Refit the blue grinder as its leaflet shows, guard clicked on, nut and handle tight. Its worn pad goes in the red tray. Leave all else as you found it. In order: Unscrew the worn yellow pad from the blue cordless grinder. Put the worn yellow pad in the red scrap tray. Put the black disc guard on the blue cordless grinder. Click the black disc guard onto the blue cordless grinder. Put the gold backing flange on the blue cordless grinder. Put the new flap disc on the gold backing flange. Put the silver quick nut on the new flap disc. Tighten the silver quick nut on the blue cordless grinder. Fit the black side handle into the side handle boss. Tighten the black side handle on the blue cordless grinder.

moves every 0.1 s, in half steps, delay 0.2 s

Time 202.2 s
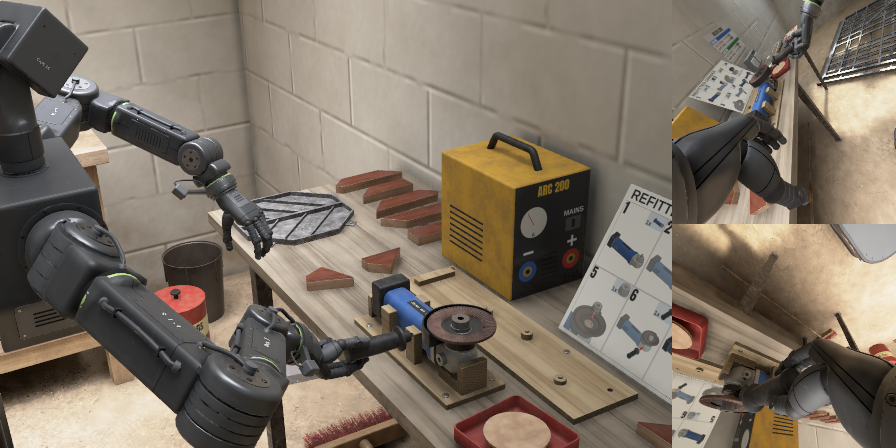C523 R503684541589500546484594530022t514521605i520555605m505556605r492536547l482535542e466640446 L447679628500600500416500554062t513498604i517424605m503423605r490423602l477424591e362613667

R497556500e500560500 L498556499e502560501
R498552499e500556500 L497552500e500554500
R498542499e501550498 L497542500e498550499
R498526499e501536498 Le500536500
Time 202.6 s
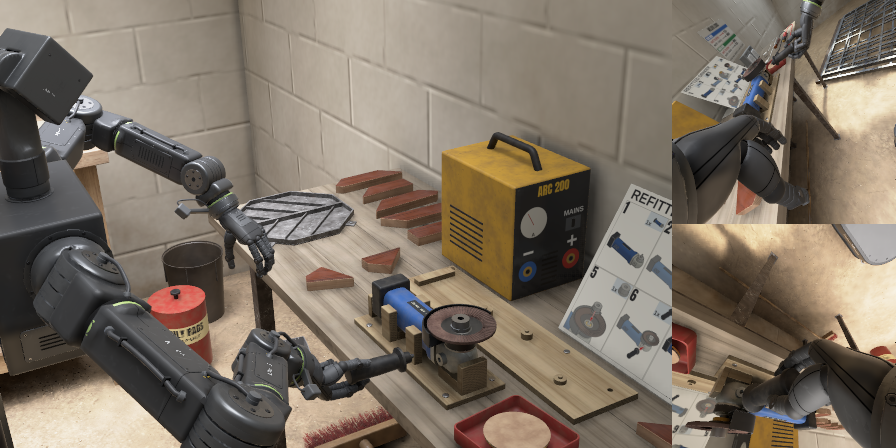C523 R503693541589500546484594531022t514521605i520555605m505556605r492536547l482535542e466650446 L447689628500600500416500554062t513498604i517424605m503423605r490423602l477424591e362623667

L498512499
hold
hold
hold
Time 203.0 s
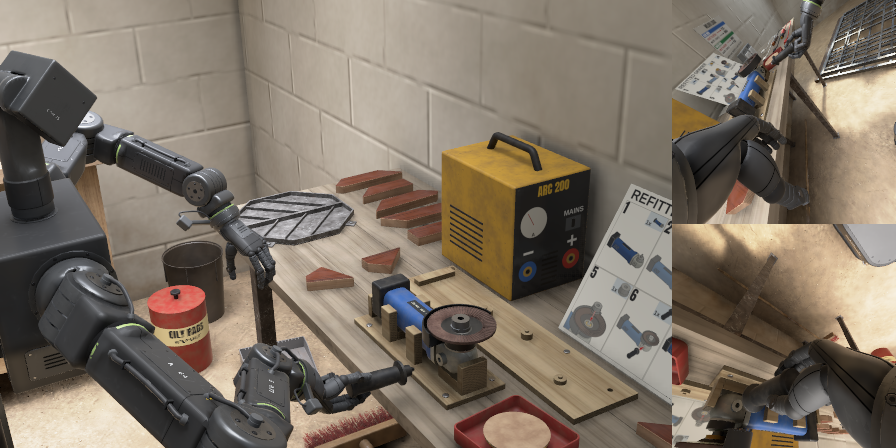C523 R503698541589500546484594530022t514521605i520555605m505556605r492536547l482535542e466654446 L447693629500600500416500554062t513498604i517424605m503423605r490423602l477424591e362628667

Rt500518495
R498500499
hold
hold
